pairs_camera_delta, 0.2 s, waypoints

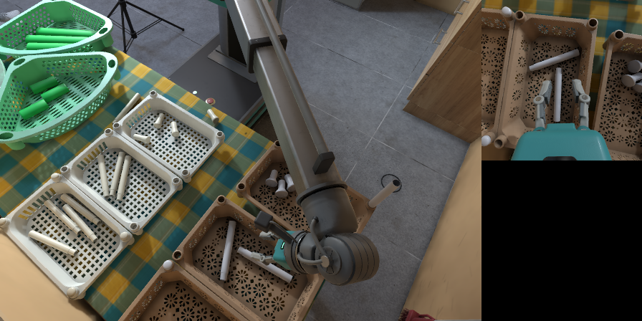R 41 169 582, -57 15 81, 42 -79 44, 32. Camera 688, 1 -48 -87

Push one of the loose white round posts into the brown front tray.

position x=-1 y=+5 z=-3 rotation rx=+0.0 ry=+0.5 rz=+0.9
